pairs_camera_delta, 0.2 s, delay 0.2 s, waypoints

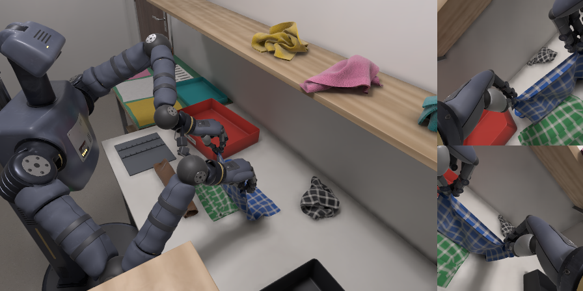R 71 116 833, 30 65 70, 78 -59 21, 0, tips 13 42 124, 21 49 125, 3 50 125, -12 47 122, -27 49 110. L 4 10 961, 30 65 70, -91 41 1, 0, tips 13 -38 125, 23 -49 125, 6 -50 125, -10 -43 56, -22 -42 51. Base. Camera 1588, 1 -78 -62

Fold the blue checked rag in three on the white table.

R: position x=-25 y=+12 z=-6 rotation rx=+0.2 ry=+0.6 rz=-0.5 thumb thumb_x=+7 thumb_y=+33 thumb_z=-18 index index_x=-3 index_y=-20 index_z=-10 middle middle_x=+2 middle_y=-10 middle_z=-5 ring ring_x=+0 ring_y=+0 ring_z=+0 little little_x=+0 little_y=+0 little_z=+0 | L: position x=-18 y=+7 z=-5 rotation rx=+0.0 ry=+0.0 rz=+0.1 thumb thumb_x=+6 thumb_y=-37 thumb_z=-19 index index_x=-5 index_y=+17 index_z=-9 middle middle_x=-2 middle_y=+17 middle_z=-11 ring ring_x=+0 ring_y=+0 ring_z=+0 little little_x=+1 little_y=+0 little_z=+0 | base forward=+0 left=+0 turn_left=-0.1
